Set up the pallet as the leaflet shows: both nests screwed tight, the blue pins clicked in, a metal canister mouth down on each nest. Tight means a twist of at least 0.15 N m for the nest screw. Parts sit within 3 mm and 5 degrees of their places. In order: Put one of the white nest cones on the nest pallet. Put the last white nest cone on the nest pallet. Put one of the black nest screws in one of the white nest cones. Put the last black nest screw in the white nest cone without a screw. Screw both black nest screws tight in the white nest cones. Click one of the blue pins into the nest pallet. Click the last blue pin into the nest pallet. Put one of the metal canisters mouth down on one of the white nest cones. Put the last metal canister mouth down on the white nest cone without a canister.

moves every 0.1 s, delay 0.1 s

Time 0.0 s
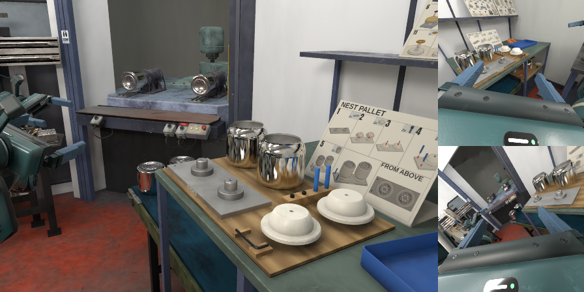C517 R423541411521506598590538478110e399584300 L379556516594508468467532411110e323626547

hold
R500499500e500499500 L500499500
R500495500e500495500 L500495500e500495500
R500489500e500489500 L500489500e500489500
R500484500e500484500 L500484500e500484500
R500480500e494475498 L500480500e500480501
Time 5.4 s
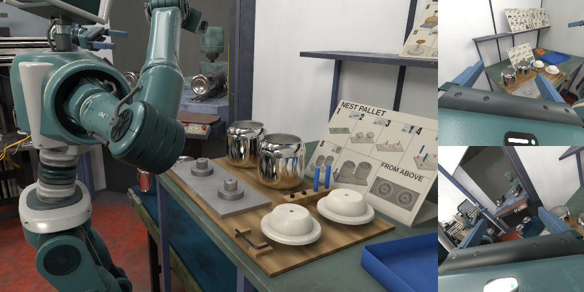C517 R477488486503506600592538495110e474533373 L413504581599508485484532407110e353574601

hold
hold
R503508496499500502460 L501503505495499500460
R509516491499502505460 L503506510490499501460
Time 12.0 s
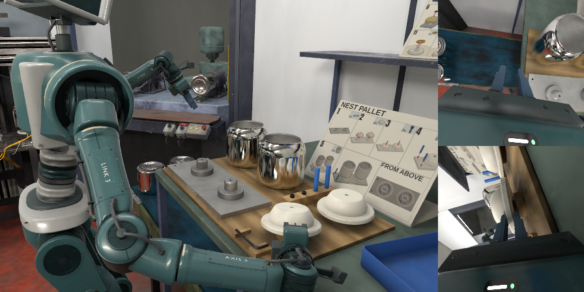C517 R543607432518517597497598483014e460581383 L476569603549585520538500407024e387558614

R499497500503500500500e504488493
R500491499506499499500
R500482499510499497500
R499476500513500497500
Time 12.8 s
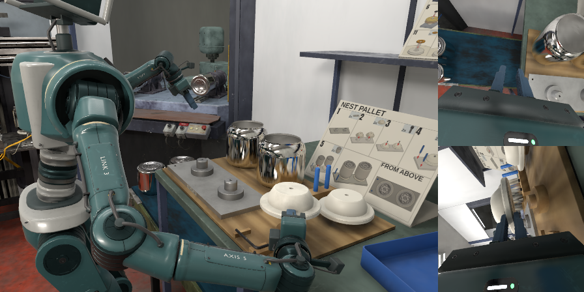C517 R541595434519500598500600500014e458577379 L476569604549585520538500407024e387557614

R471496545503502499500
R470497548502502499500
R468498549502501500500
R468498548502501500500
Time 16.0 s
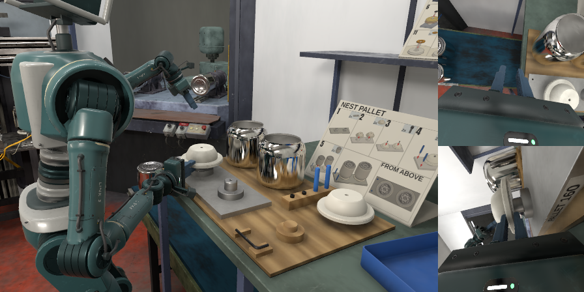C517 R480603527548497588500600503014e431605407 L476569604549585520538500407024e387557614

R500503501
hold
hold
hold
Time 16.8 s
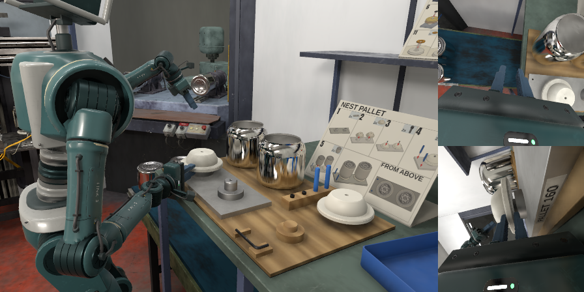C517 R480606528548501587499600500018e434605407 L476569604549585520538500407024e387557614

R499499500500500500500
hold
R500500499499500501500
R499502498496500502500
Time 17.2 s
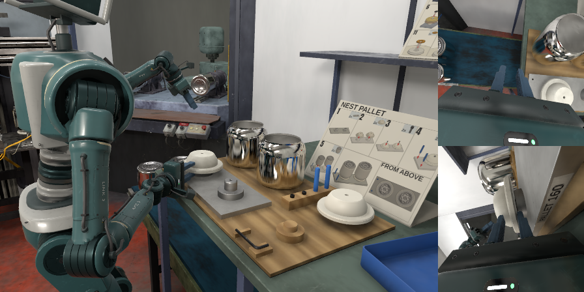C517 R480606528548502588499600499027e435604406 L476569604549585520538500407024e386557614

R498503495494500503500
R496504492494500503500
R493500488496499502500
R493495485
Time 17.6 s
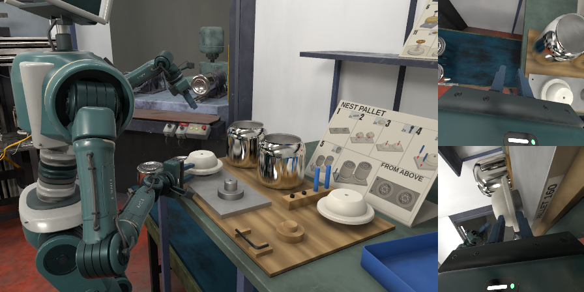C517 R479607526548510587495599491027e443602403 L476569604549585520538500407024e387557614

R495484486504497499500
R500473487508496496500
R509471483509494495500
R518474479508493496500
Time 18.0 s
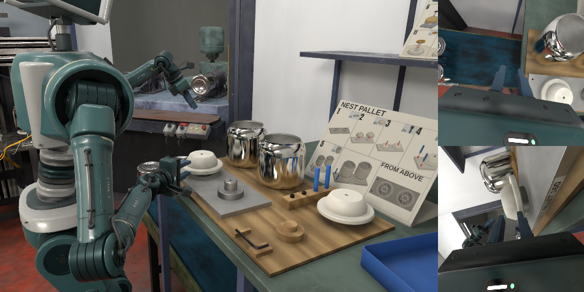C517 R477600519545505589497600495027e442598396 L476569604549585520538500407024e386557614

R528484473505492498500
R536491468502492500500
R539495466500492500500
R540495466500492500500
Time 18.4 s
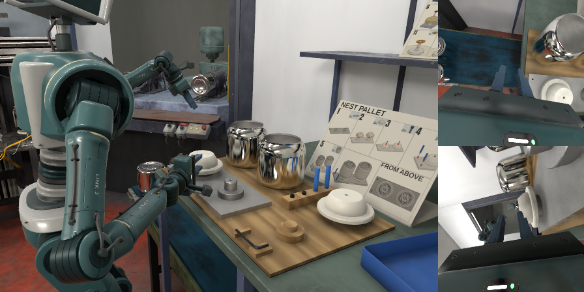C517 R489592507534497594501600503027e439591387 L476569604549585520538500407024e386557614

R540495465500493500500
R540495465500494500500
R540497462499498500500e506495496
R540500459498503500500e502494494
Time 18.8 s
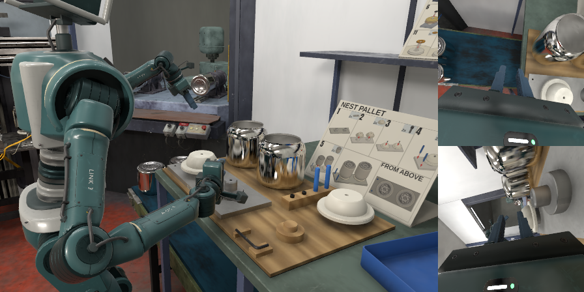C517 R506590491523498597500600502027e442587383 L476569604549585520538500407024e386557614

R538503457497508501500e499491492
R537504457496511501500
R537505457495512501500
R538505458495513502500
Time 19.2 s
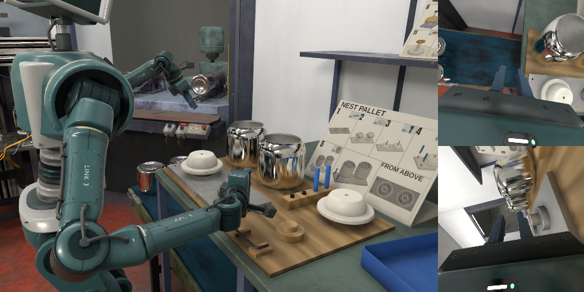C517 R523590472532502595499600498027e442583380 L476569604549585520538500407024e386557614

R541504460494514503500
R545503464492515505500
R548501467490517507500
R548501471489518507500
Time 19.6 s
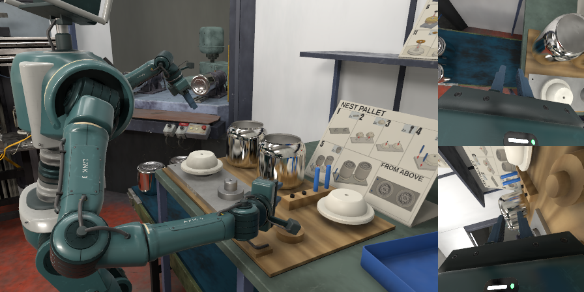C517 R541592454550513585492599490027e446576375 L476569604549585520538500407024e386557614

R545506479490515507500
R540513487491510506500
R532520497493504505500
R524525506495499504500
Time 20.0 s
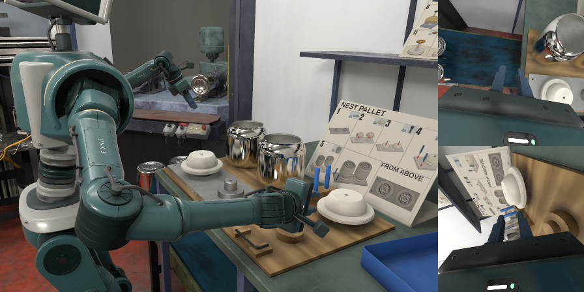C517 R561594444565530570479595478027e461560371 L476569604549585520538500407024e386557614

R517524510497497502500
R512520510498496502500
R507514507
R503505503499499500500
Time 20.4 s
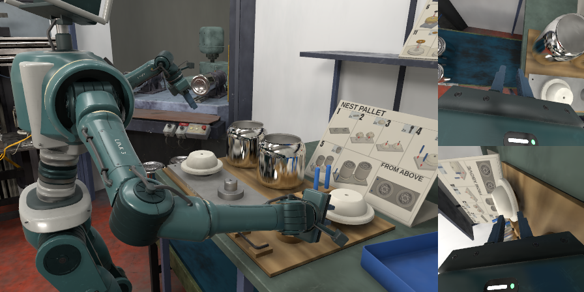C517 R570604447561537570476593473027e470564378 L476569604549585520538500407024e387557614

R499501501499500500500
R499500500
hold
R502505503
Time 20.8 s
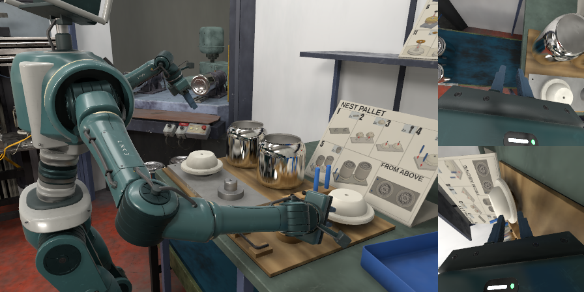C517 R570605448561538570475593472027e471565379 L476569604549585520538500407024e387557614

R505510506501500499500
R507512508
R508511509
R508507510
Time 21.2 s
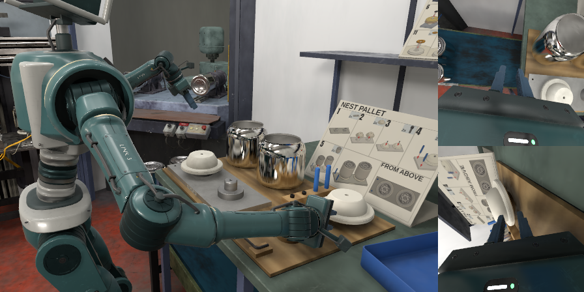C517 R572609450561537570476593472027e472570382 L476569604549585520538500407024e386557614

R507503510
R507500508
R506500507
R505498506503500498500
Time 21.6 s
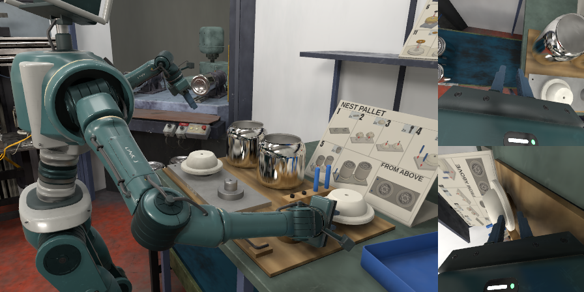C517 R576610454561536570476593472027e475572386 L476569604549585520538500407024e387557614

R504495505506500495500
R503494504507500494500
R503492503507500494500
R503493503506500494500
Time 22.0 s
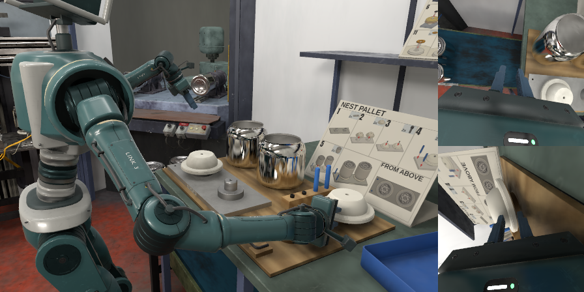C517 R578609456563528573482596479027e474578390 L476569604549585520538500407024e387557614

R503495503505500496500
R502497502503500498500
hold
hold
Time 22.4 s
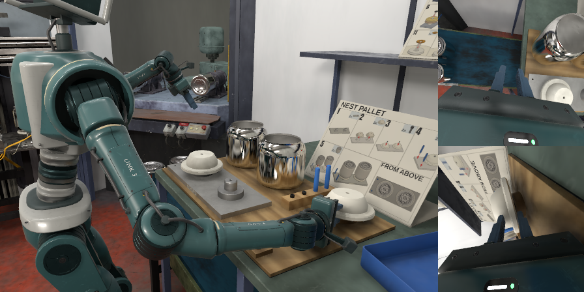C517 R579607457564519575487598486027e473583394 L476569604549585520538500407024e386557614

R500499500500500500473
hold
hold
R500500500
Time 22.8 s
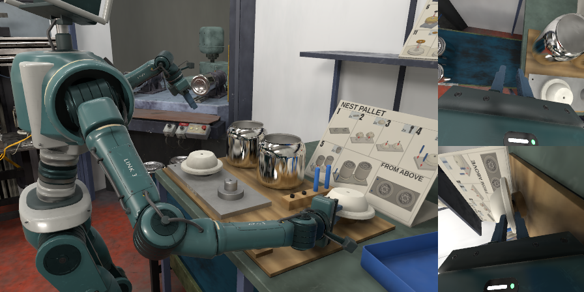C517 R579607457564519575488598486014e473583394 L476569604549585520538500407024e386557614

hold
R500502500500500500500
hold
R500501500
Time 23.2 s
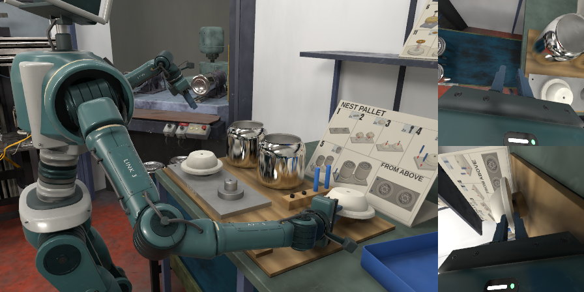C517 R579607457564518575489598486014e472584394 L476569604549585520538500407024e386557614

hold
hold
R500498500501500499500
R500495500504500497500
R500488500507500495500
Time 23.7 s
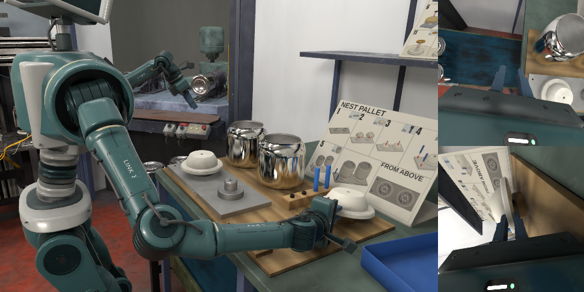C517 R579607457564517575489599487014e472584395 L476569604549585520538500407024e386557614

R500480500509500492500
R497474499509500492500
R493469497508500493500
R480472492506497495500
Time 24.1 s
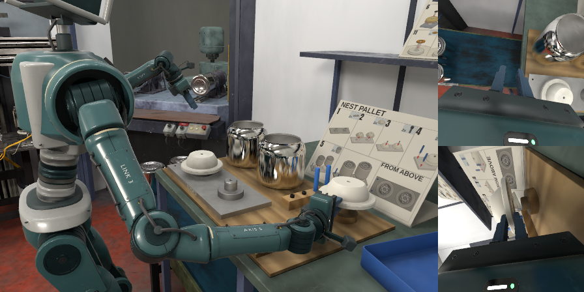C517 R578599456565503576498600498014e469588397 L476569604549585520538500407024e386557614

R464484488504494497500
R454492485502492498500
R450495484502491499500
R448496484502491499500e462499483
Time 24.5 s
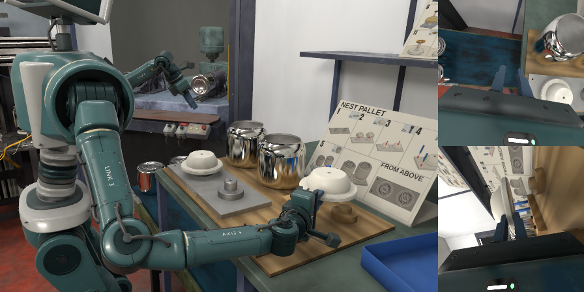C517 R561593451558498582501600501014e459587388 L476569604549585520538500407024e386557614

R447497485502491499500
R449498494501491499500
R453498506501492499500
R459499522502494500500
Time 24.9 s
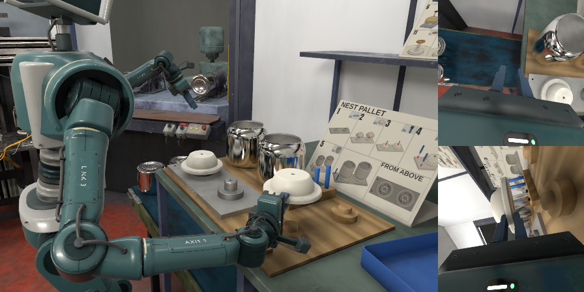C517 R539593447546499589501600501014e442584381 L476569603549585520538500407024e386557614

R464500535502495500500
R465500541502495499500
R465499542502495499500
R466500541
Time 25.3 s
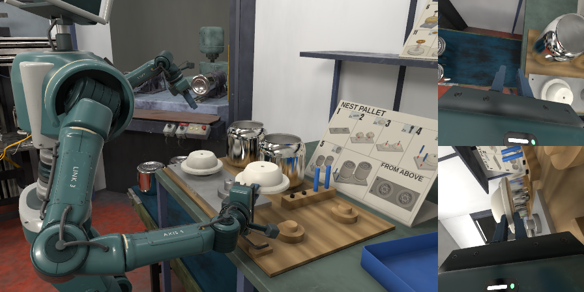C517 R523593462539498592501600501014e434585380 L476569604549585520538500407024e387557614

R467502538502500499500
R470504531502504499500
R473505525502508499500
R477505519502508499500
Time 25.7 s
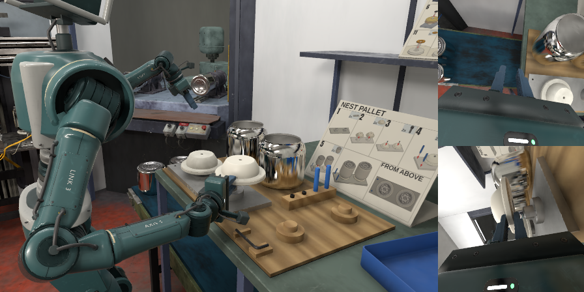C517 R509595478543498590501600502014e427587383 L476569604549585520538500407024e387557614

R482504515501507499500
R489502509501504500500
R495500503502501500500
hold
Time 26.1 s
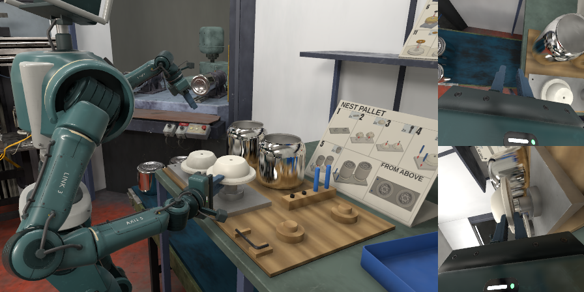C517 R503597483551498586501600501014e418589386 L476569604549585520538500407024e387557614

hold
R500500500502500499500
R500503500
R500506500502500499500
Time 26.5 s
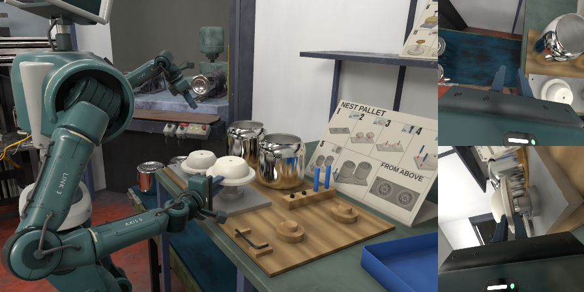C517 R503598483551498586501600502014e417590388 L476569604549585520538500407024e387557614

R499507501
R499507500502500499500
R500507500
R500508500
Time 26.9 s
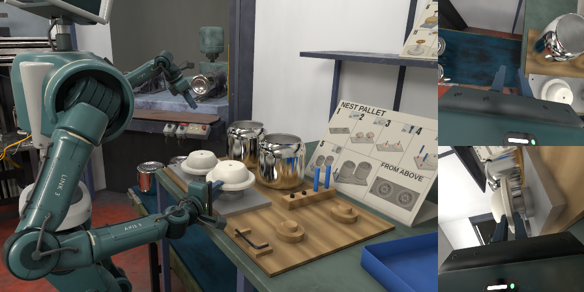C517 R503602483551497586501600503014e415592391 L476569604549585520538500407024e387557614

R500508501
R499504500
hold
hold
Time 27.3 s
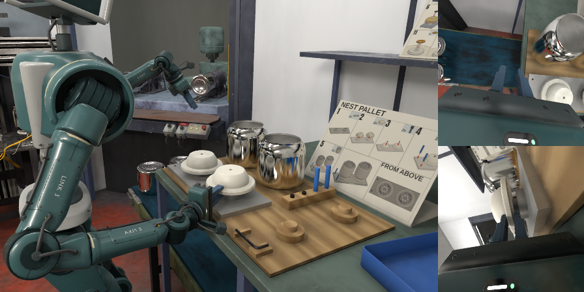C517 R503605483551497586501600503014e413594393 L476569604549585520538500407024e386557614

R500498500
hold
R500500500499500500500
R499503499496500501514
R499502499498500500513
hold
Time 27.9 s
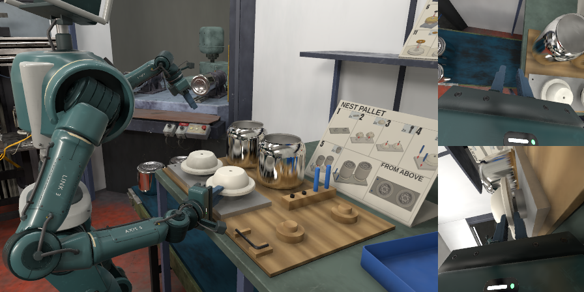C517 R503606483551501586499600499015e416592390 L476569604549585520538500407024e386557614

hold
R500500500500500500500
R500501499498500501500
R499503498496500502500
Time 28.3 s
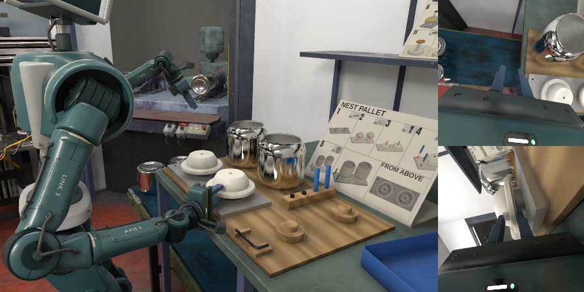C517 R503606483551501586500600499027e415592391 L476569604549585520538500407024e386557614

R497504495494500504500
R495503492494499504500
R494501489495499503500
R495497486497497502500
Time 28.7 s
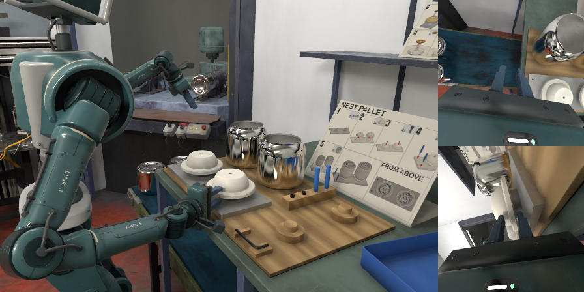C517 R501607481550510586495600491027e420586383 L476569604549585520538500407024e386557614

R501488485498490501500
R509479486498484501500
R517475489498480501500
R523475493498479500500
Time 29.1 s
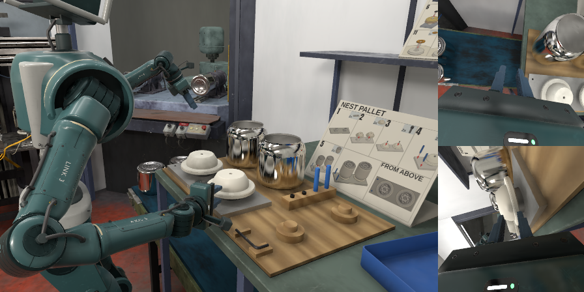C517 R502602475538515591495599486027e428576374 L476569604549585520538500407024e386557614

R533481499496481500500
R541489505493485501500
R542495507492488501500
R538497507493491500500e544499518
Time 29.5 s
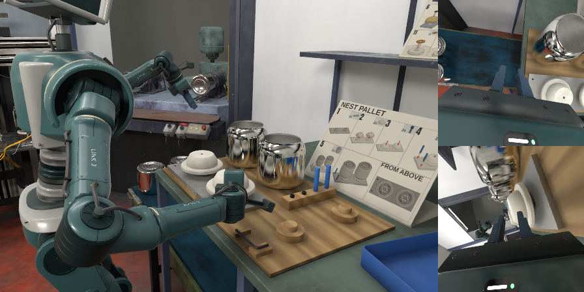C517 R516594474510522597498598479027e454568372 L476569604549585520538500407024e386557614

R535497507493492499500e536507523
R532499508490490497500
R530499509488489495500
R524500509483487491500
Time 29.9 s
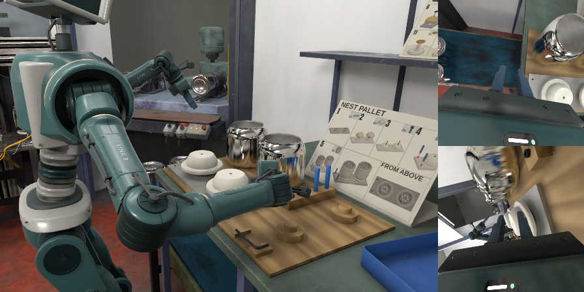C517 R531593477496534594504594466027e473568382 L476569604549585520538500407024e387557614

R518501508479484487500
R515500507477483484500
R514500507476482484500
R515500507476482484500
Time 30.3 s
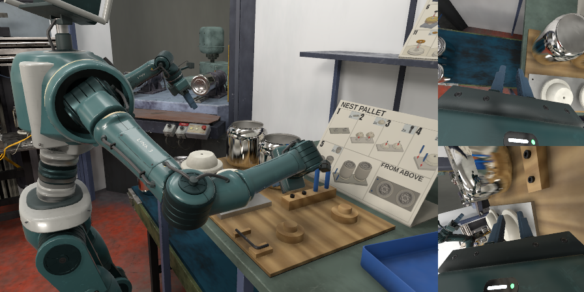C517 R540593480484562577529577444027e488566395 L476569604549585520538500407024e386557614

R516500506476482484500
R516500505476482483500
R517499505476482483500
R517499505476482484500
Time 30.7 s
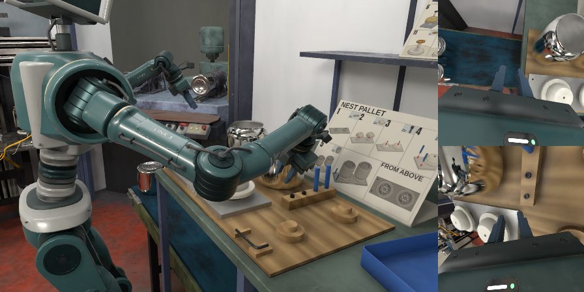C517 R547594483486589543562542434027e500560410 L476569604549585520538500407024e387557614

R517501505477483485497
R513510504483487489500
R508519503489492493500
R504523502495496496500
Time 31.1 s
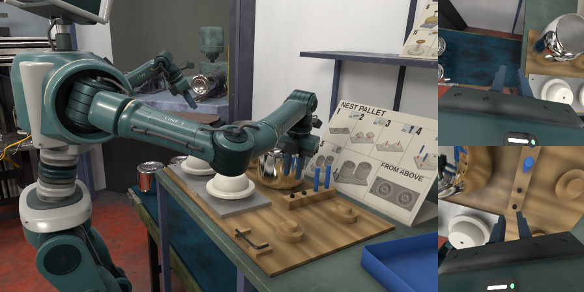C517 R554595485499600509582506444024e506555424 L476569604549585520538500407024e386557614

R501521501
R500513500500500499500
hold
R500500500500500500500
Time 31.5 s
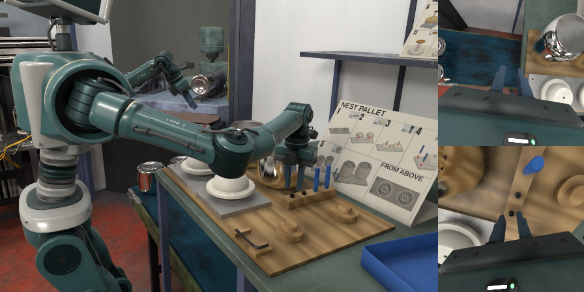C517 R555604485503600505584500446024e506557426 L476569604549585520538500407024e386557614

hold
hold
R500504500
R500508499
R499511498
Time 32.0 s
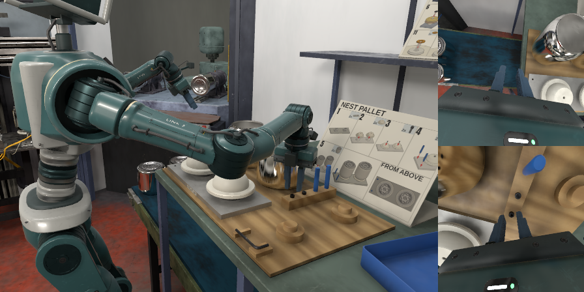C517 R555605485503600504584500446024e506557426 L476569604549585520538500407024e386557614

R499512498
R500510499
R500507500
R500504501
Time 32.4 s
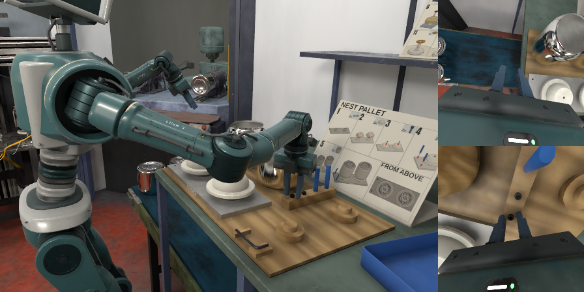C517 R555609485503600504584500446024e505559425 L476569604549585520538500407024e386557614

hold
hold
R500500499500501500476
hold
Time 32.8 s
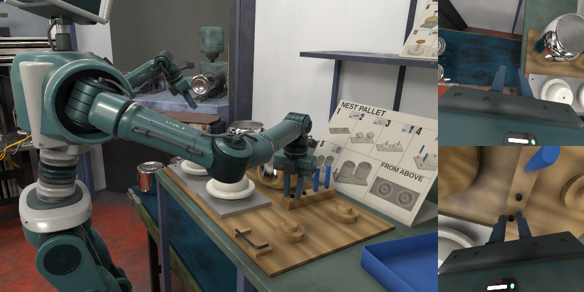C517 R555610485503600504584500446023e505559425 L476569604549585520538500407024e386557614

R500500500500500500500
hold
hold
hold
R500493500
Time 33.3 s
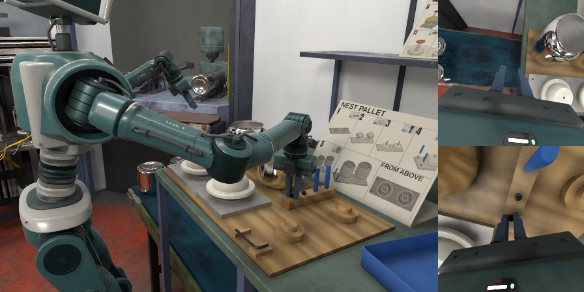C517 R555610485503600504584500446011e505560425 L476569604549585520538500407024e386557614

R500485500
R500478500
R499474500
R494470500
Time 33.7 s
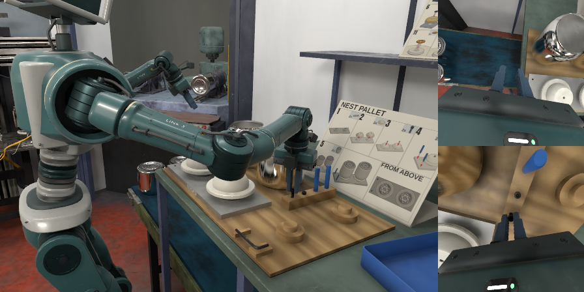C517 R555604485503600505584500446011e505557425 L476569604549585520538500407024e386557614

R486468499
R471470498
R457475501
R453484512500499501500e500494493
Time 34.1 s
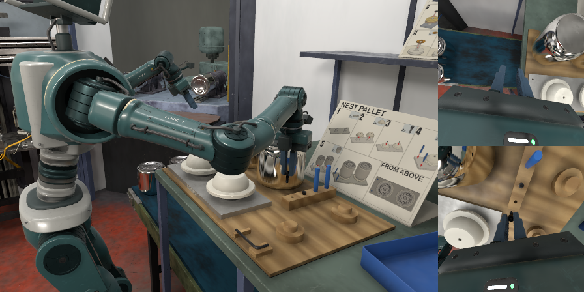C517 R548591485503600505584500446011e506553421 L476569604549585520538500407024e386557614

R455492524500498501500e504490505
R456497534500498501500e506492517
R457499539500498501500e506497526
R458499541500498500500e507492532
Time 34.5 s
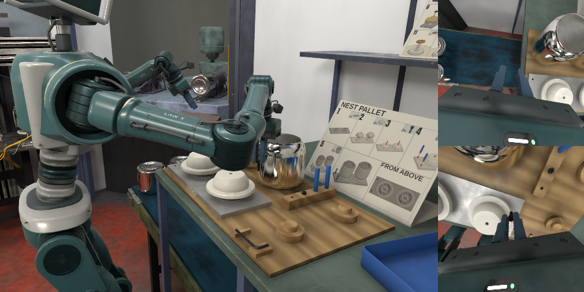C517 R528586494503600505585500448011e507550422 L476569604549585520538500407024e387558614

R459499540500498500500
R459499540500497501500e503496537
R459500540500497501500e502490537
R462500537
